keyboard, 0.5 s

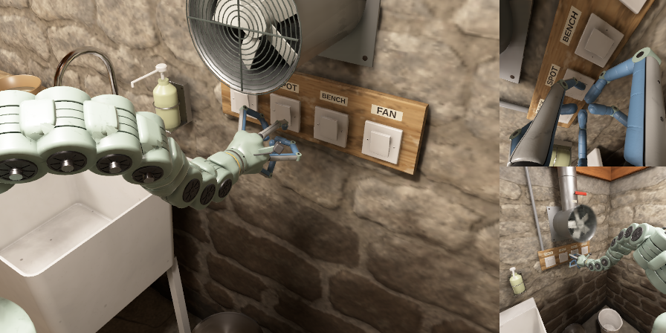R 61 571 992, 55 10 83, -44 88 18, 9, tips 0 0 192, 15 -5 133, 9 13 133, -9 13 133, -15 -5 133. Camera 1697, -2 56 83, 100 3 0

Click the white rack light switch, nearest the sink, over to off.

> a83 r11 w72 i4 q9 j3
